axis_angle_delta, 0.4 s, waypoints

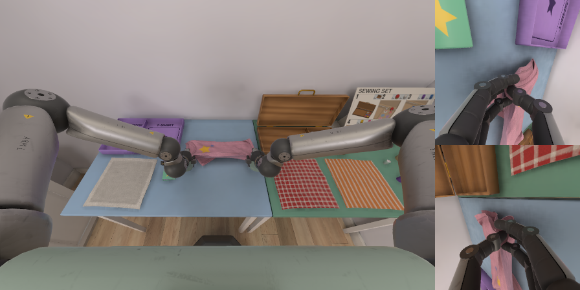R 532 -179 825, 64 0 -77, -77 0 -64, 0, tips 0 -10 143, 23 -12 140, 0 7 149, -23 -6 143. L 530 142 828, 64 0 -77, 77 -1 64, 0, tips 0 7 144, 23 10 141, 0 -9 149, -23 5 144. Base. Head 0 52. Camera 131 -1 1444, 62 0 -79, 0 -100 0

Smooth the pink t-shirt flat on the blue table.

right position: -0.4 0.0 -0.3; rotation: 0.54 -0.07 -0.84 0.2; thumb: 0.0 2.0 -1.2; index: 0.0 -0.1 -0.1; middle: 0.0 -2.0 -1.0; ring: 0.0 -0.7 -0.4
left position: -0.4 0.1 -0.4; rotation: -0.33 0.25 0.91 0.1; thumb: 0.0 -2.2 -1.3; index: 0.0 0.1 -0.1; middle: 0.0 2.1 -1.0; ring: 0.0 0.7 -0.5
base: 0.0 0.0 0.0
